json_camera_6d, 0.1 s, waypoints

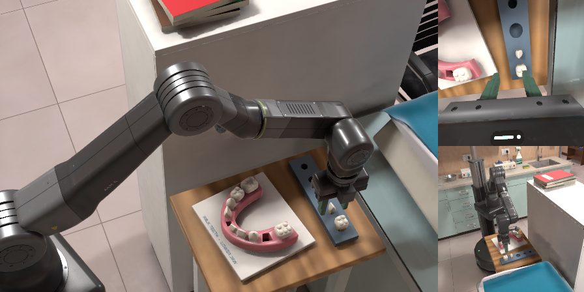R 253 133 1621, -3 61 79, 95 -23 21, 43. Base. Camera 1462, 2 -61 -79
{"arm": {"position": [0.253, 0.133, 1.621], "rotation": [-0.309, -0.758, 0.575, 0.951, -0.228, 0.210], "gripper": 0.043}, "base": [0.000, 0.000, 0.000]}

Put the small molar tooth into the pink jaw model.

{"arm": {"position": [0.279, 0.144, 1.629], "rotation": [-0.390, -0.734, 0.556, 0.921, -0.299, 0.251], "gripper": 0.043}, "base": [0.000, -0.001, 0.000]}
